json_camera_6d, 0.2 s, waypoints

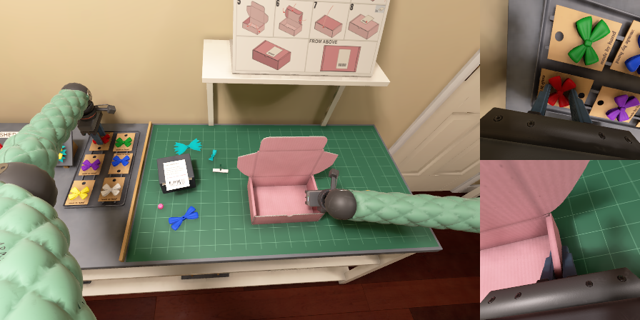R 267 125 892, -10 0 100, 100 -2 10, 10. L -563 -91 975, -7 59 80, 10 81 -58, 36. Base. Camera 796, 7 -59 -80
{"right": {"position": [0.267, 0.125, 0.892], "rotation": [-0.018, -1.000, -0.003, 0.995, -0.018, 0.098], "gripper": 0.010}, "left": {"position": [-0.563, -0.091, 0.975], "rotation": [0.993, -0.035, 0.115, 0.096, 0.806, -0.584], "gripper": 0.036}, "base": [0.000, 0.000, 0.000]}

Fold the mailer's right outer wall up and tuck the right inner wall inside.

{"right": {"position": [0.266, 0.126, 0.894], "rotation": [-0.009, -1.000, -0.025, 0.995, -0.012, 0.097], "gripper": 0.008}, "left": {"position": [-0.563, -0.091, 0.975], "rotation": [0.994, -0.032, 0.106, 0.088, 0.809, -0.581], "gripper": 0.032}, "base": [0.000, 0.000, 0.000]}
